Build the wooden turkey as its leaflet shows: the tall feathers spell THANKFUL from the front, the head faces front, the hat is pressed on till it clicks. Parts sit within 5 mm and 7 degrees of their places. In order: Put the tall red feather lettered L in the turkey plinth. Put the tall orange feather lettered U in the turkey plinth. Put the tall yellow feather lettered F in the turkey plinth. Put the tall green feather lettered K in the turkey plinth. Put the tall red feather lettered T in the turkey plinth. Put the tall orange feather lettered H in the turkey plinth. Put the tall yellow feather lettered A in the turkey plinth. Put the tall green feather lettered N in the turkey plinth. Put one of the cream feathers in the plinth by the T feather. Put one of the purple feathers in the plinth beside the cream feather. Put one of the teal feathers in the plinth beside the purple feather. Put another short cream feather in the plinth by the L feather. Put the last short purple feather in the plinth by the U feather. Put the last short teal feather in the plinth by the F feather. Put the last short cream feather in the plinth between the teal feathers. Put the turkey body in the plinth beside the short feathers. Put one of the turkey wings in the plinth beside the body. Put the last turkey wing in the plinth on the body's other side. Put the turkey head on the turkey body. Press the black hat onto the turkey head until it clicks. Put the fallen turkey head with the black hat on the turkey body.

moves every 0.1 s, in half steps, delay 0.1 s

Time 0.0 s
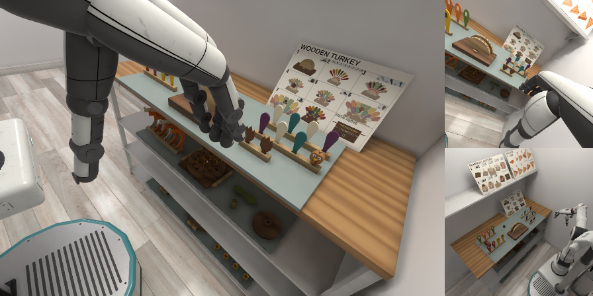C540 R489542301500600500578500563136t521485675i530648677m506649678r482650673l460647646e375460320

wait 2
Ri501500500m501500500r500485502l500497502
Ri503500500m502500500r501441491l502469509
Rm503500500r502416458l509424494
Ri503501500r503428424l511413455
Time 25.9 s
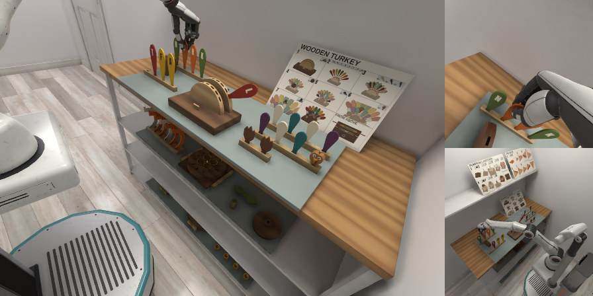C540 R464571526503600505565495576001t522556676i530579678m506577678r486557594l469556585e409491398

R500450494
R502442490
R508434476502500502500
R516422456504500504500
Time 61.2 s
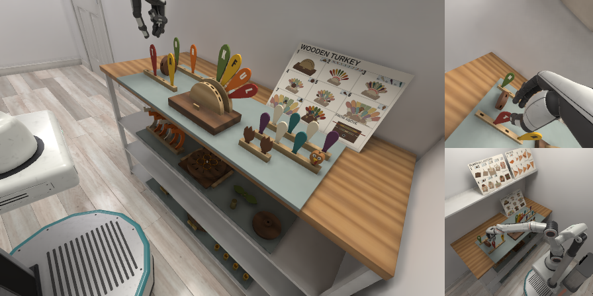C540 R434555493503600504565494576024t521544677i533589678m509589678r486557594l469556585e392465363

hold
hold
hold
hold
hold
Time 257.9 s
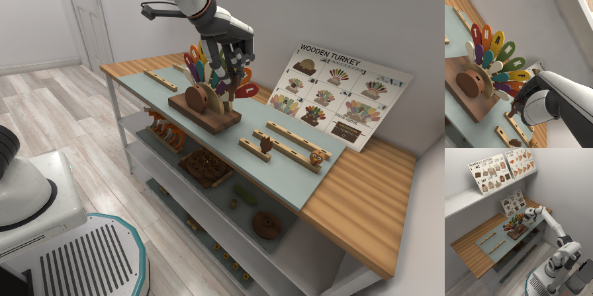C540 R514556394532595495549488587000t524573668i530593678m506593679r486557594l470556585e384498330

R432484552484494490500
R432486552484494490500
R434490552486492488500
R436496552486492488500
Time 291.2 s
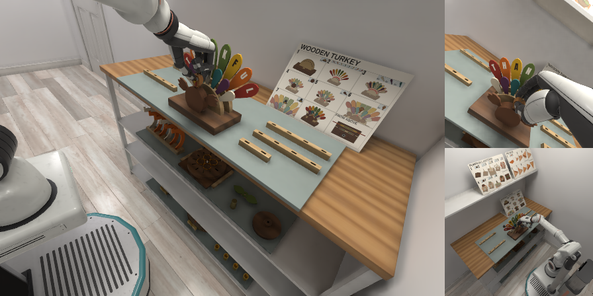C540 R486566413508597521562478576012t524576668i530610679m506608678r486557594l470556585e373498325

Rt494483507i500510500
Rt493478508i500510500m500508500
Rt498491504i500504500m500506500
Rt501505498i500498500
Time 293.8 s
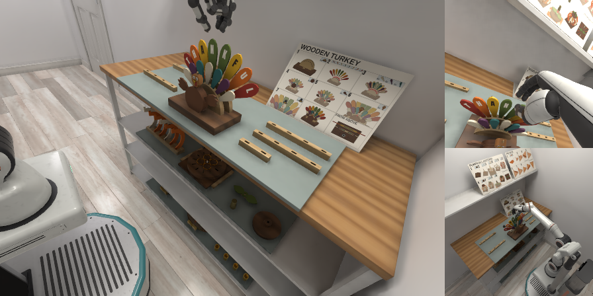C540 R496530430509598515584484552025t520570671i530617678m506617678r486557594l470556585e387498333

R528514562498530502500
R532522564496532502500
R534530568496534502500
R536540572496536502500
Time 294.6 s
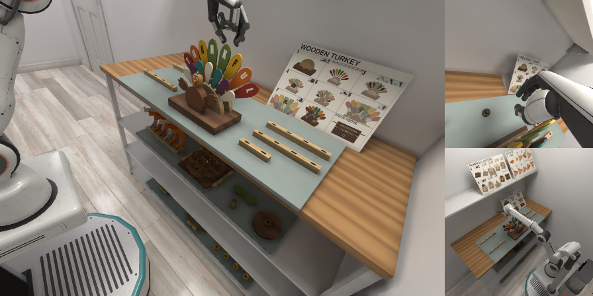C540 R510546459509599504599491505025t520570671i530617678m506617678r486557594l470556585e410511367

R526592552498526502500
R522594542498522502500
R518594534498518502500
R516596528498514502500
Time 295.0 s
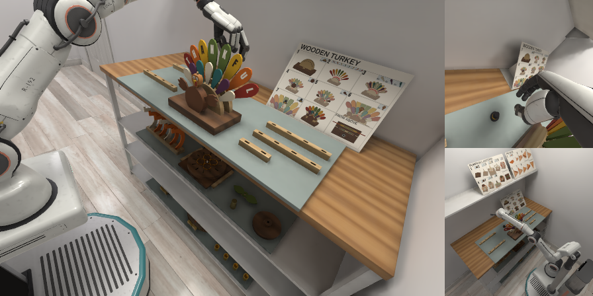C540 R516566470508600500599492486025t520570671i530617678m506617678r486557594l470556585e420528385

R512590518498510500500
R506582510500506500500
R502564504
R500544500
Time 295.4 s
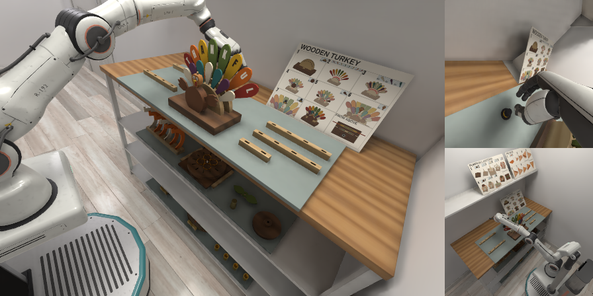C540 R518586474507600498597493479025t520570671i530617678m506617678r486557594l470556585e423538391

R500522498
hold
R500498498
hold
Rt498490504i500493500m500492500
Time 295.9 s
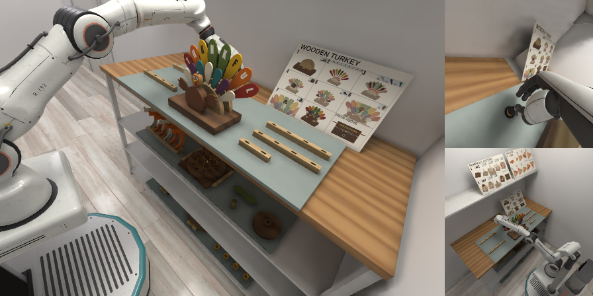C540 R518590474507600499598493479025t520570671i530617678m506617678r486557594l470556585e423537391

Rt497484504i500492500
Ri500492500m500492500
Rt498487502i500493500m500493500
hold
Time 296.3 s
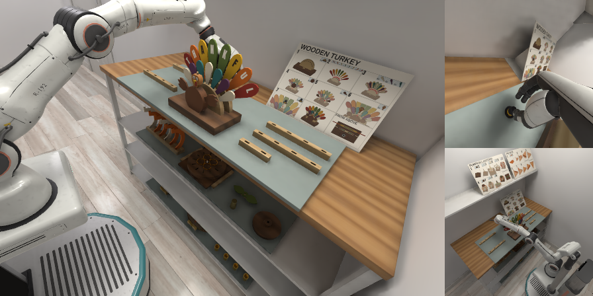C540 R518590474507600499598493479032t518555675i530609678m506609678r486557594l470556585e423537391

hold
R500498496500502500500
hold
hold
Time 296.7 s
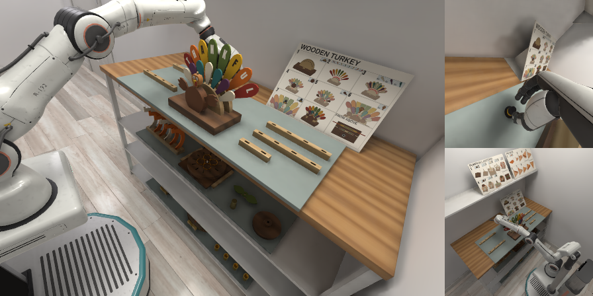C540 R518590474507600499597493478033t517550676i530605678m506604678r486557594l470556585e423537391

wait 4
R500496496
hold
hold
hold
R498518496
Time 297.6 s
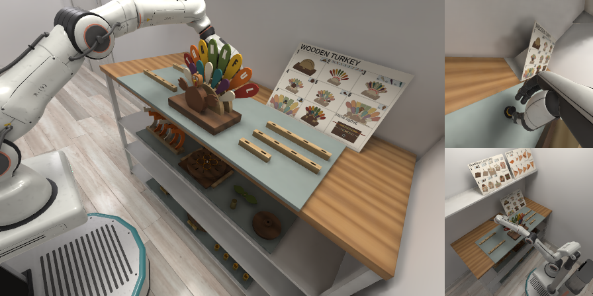C540 R518590474507600499597493478034t517549676i530605678m506604678r486557594l470556585e423537391

R496536496
R498540498
R500532498
R500520498
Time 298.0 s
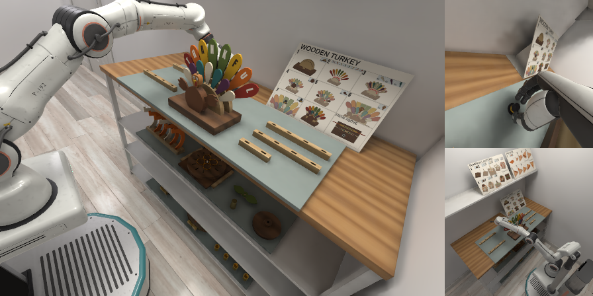C540 R518598474507600499597493478034t517549676i530605678m506604678r486557594l470556585e422537390

hold
hold
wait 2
Rt502513498i501495501m499495501
hold
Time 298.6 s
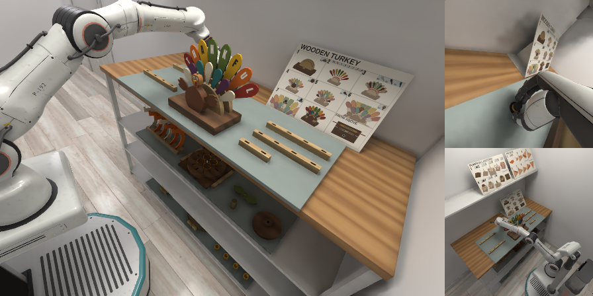C540 R518599474507600499597493478033t517550676i530604678m506604678r486557594l470556585e422537390

Ri500495501m500495502
Ri499495500m500494500
Ri499494500m501493499
Rt501503499m500492498
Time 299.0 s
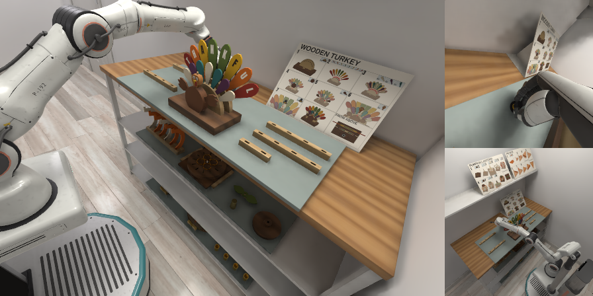C540 R518599474507600499597493478015t519561674i530598679m505597680r486557594l470556585e422537390

Rt502506498i500495500m501492498
Rt503508497i500495500m500492498
Rt503510496i500494500m501492498
Rt503511496
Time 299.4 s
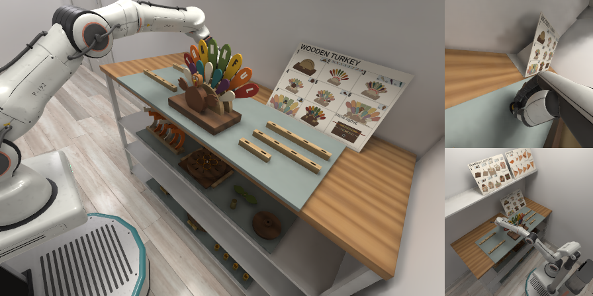C540 R518599474507600499597493478013t520560675i530596680m505593679r486557594l470556585e422536390

Rt503513495i500494499
hold
R498498496
R498482496
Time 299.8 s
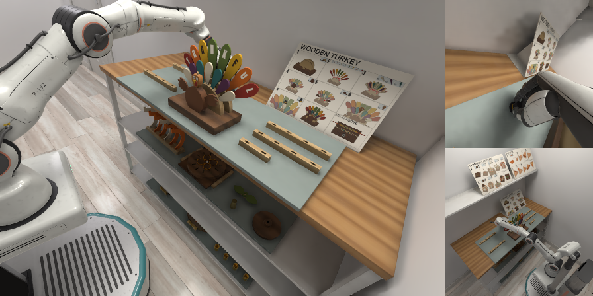C540 R518599474507600499597493478012t522561674i531596680m506593679r486557594l470556585e422536390

R500462496500498500500
R500440496
R500424494500496500500
R500410490500494500500
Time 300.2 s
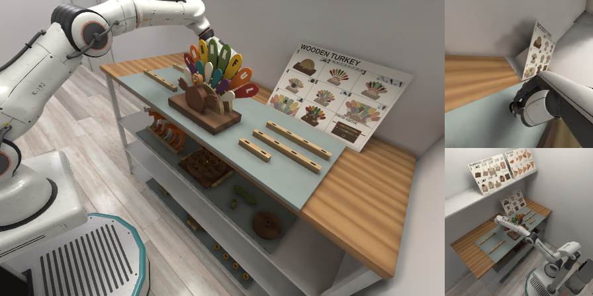C540 R518588474507600499598493480012t522561674i531596680m506593679r486557594l470556585e422536390

R500400486500490500500
R498398482500486500500
R498400480500484502500
R496400474500480502500
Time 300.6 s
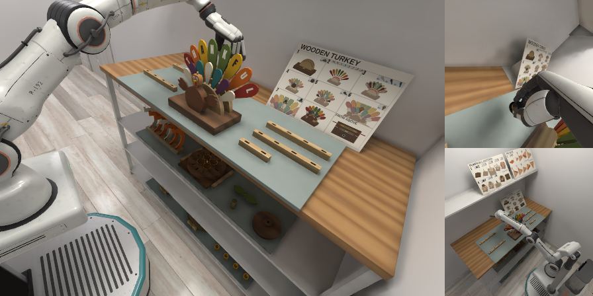C540 R517569471508600499599492488012t522561674i531596680m506593679r486557594l470556585e422534388

R494402468500476500500
R486404458502474500500
R482410450502470500500
R476416440502466500500
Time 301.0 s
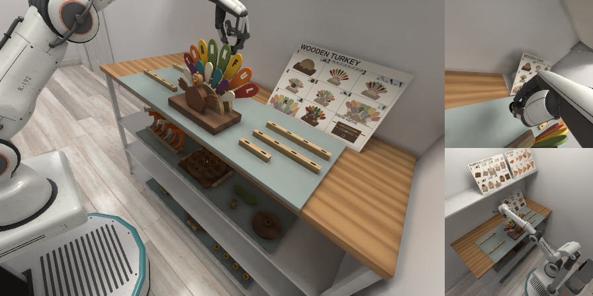C540 R515548464507600500600493507012t522561674i531596680m506593679r486557594l470556585e420526381

R472424434502466500500
R468434428502466500500
R466446428500466500500
R462458424500466502500
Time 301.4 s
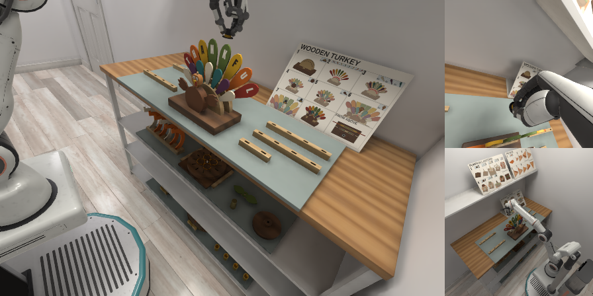C540 R509533451507600503594492533012t522561674i531596680m506593679r486557594l470556585e412510363

R460466422502466502500
R458480418502466500500
R456498418500468500500
R454520422500472502500
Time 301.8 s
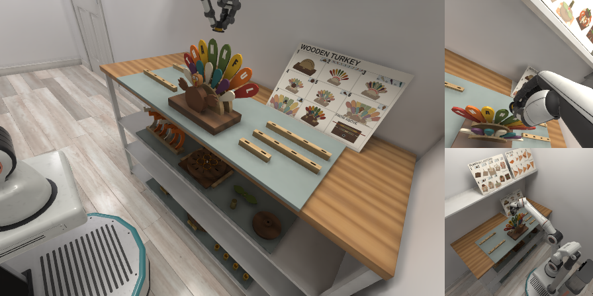C540 R499528432507600505581492559012t522561674i531596680m506593679r486557594l470556585e396500341

R456536428500476502500
R460554434500478502500
R468568446498482502500
R478574462498490502500
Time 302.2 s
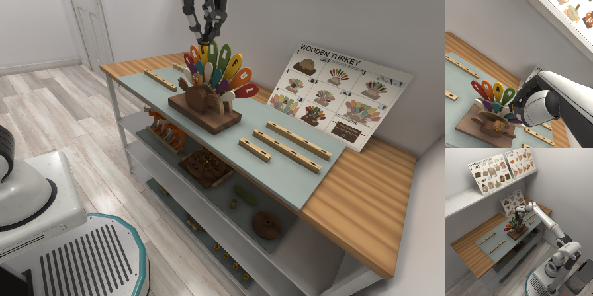C540 R491537420506600506571491570012t522561674i531596680m506593679r486557594l470556585e386498332

R486572478498494502500
R492556488
R498538496
R500520498500500502500
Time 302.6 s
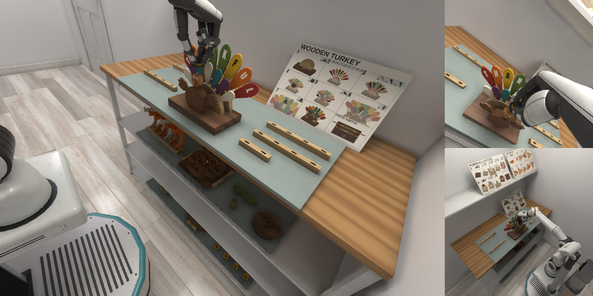C540 R488551415505600506567492573012t522561674i531596680m506593679r486557594l470556585e380498328

hold
hold
hold
hold
hold
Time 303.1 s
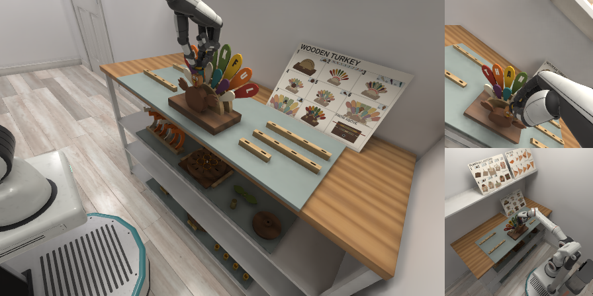C540 R489552415504600506567493573012t522561674i531596680m506593679r486557594l470556585e380498328

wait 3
R498504496
R496512496
R498514496
R500510498502498498500
R500510498
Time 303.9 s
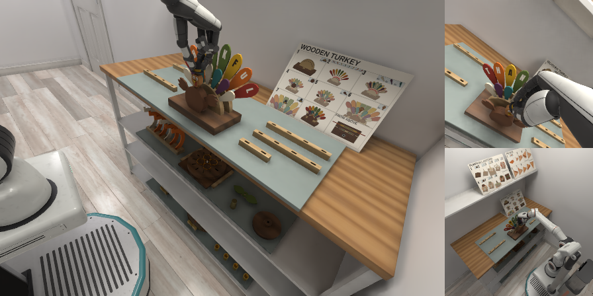C540 R488555415505600506567492574012t522562674i531596680m506593679r486557594l470556585e379498328

R498514498500500500500
R500518498
R500522498
Rt498499501
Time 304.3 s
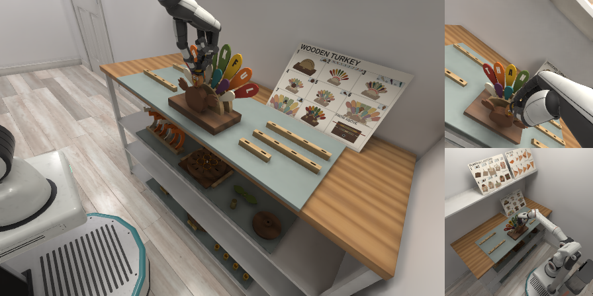C540 R488555415506600507567491574011t522562674i531597680m506592679r486557594l470556585e379498327

hold
Rt498500502
Rt499506499m500498500
Rt500512497m500500501
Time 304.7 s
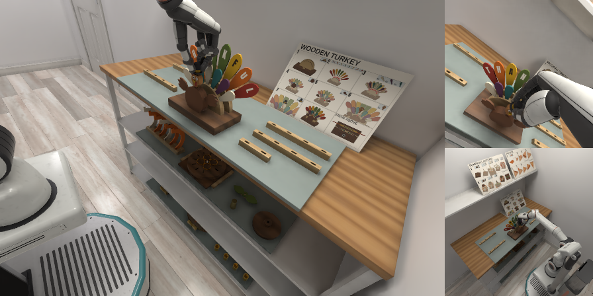C540 R488556415506600507567491574014t521557676i531594680m506589677r486557594l470556585e379498327

Rt500513496
R500506498
R500500498
R500496498500500500500
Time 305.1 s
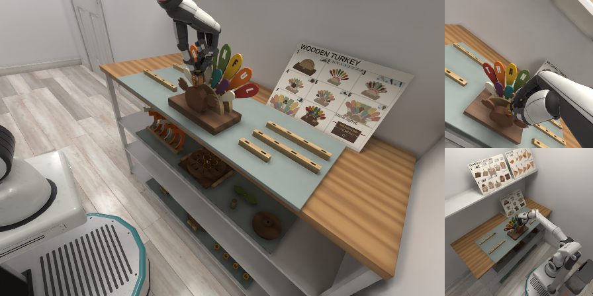C540 R488556415506600507567491574013t520559676i531596680m505591679r486557594l470556585e379498327

R500492498
R500490498t499502498
Rt498498499
Rt498496499
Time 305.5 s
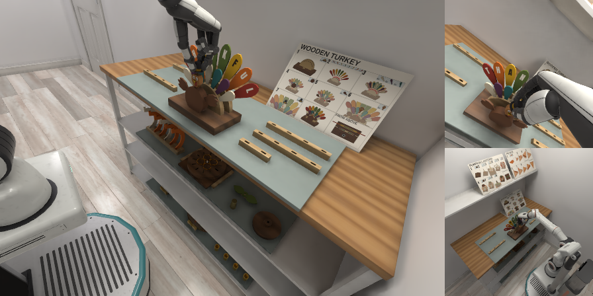C540 R488555415506600507567491574013t520559676i531596680m505591679r486557594l470556585e379498327

Rt499500498
Rt501506498i499498500m500498500
Rt503516495i500498500m500496499
R498500500
